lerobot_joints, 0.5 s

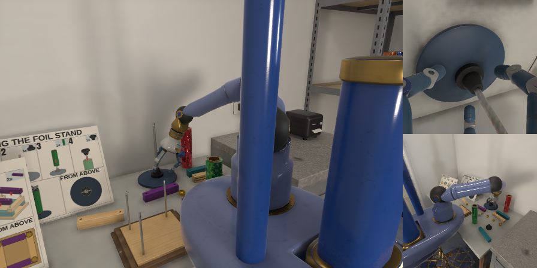R joints -133 -77 -120 85 -53 42 -42, 632 -15 61, 21 37 -90, 45 78 43, 76, tips 0 -46 147, 40 23 146, -40 23 147. Torso joints 591. Base. Camera -317 429 538, 78 -54 -30, -57 -82 -1
{"j1.pos": -132.7, "j2.pos": -77.0, "j3.pos": -120.0, "j4.pos": 84.9, "j5.pos": -53.4, "j6.pos": 41.8, "j7.pos": -42.4, "grip.pos": 54, "thumb_x.pos": 0.0, "thumb_y.pos": -46.1, "thumb_z.pos": 146.8, "index_x.pos": 39.7, "index_y.pos": 23.0, "index_z.pos": 146.4, "middle_x.pos": -40.4, "middle_y.pos": 23.0, "middle_z.pos": 146.8, "t1.pos": 590.8, "forward.pos": 0.0, "left.pos": 0.0, "turn_left.pos": 0.0}

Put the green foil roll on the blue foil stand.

{"j1.pos": -129.1, "j2.pos": -67.4, "j3.pos": -111.6, "j4.pos": 86.5, "j5.pos": -47.3, "j6.pos": 51.4, "j7.pos": -41.6, "grip.pos": 54, "thumb_x.pos": 0.0, "thumb_y.pos": -46.5, "thumb_z.pos": 147.0, "index_x.pos": 39.4, "index_y.pos": 22.8, "index_z.pos": 146.4, "middle_x.pos": -40.1, "middle_y.pos": 23.1, "middle_z.pos": 146.8, "t1.pos": 590.8, "forward.pos": 0.2, "left.pos": -0.2, "turn_left.pos": 0.0}
